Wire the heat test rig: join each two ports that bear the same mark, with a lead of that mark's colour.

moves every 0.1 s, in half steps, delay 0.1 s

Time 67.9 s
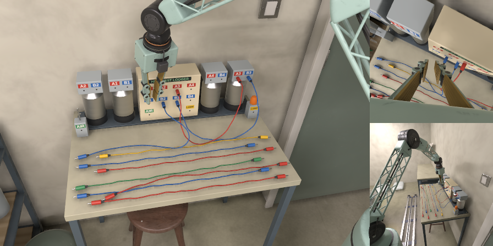C540 R476669486488597519582500557023e577535416

R440512458500460502500
R442516460498460502500
R446518464498462502500
R444524464498462502500
R444524464498462504500
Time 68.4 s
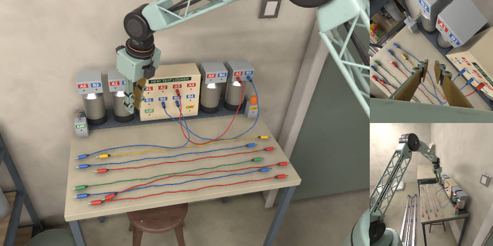C540 R462672476483598514559499581023e570539414

R444526466500462504500
R446528468500460502500
R446528466498460502500
R446528468498462502500
R446530468500462504500
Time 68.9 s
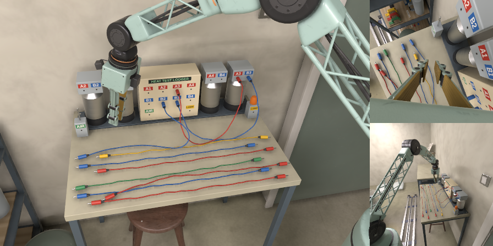C540 R446680466479598505523499597023e559550414

R444534466500462504500
R444532466498462502500
R440532464498462502500
R440536464498462502500
R440534464500462504500
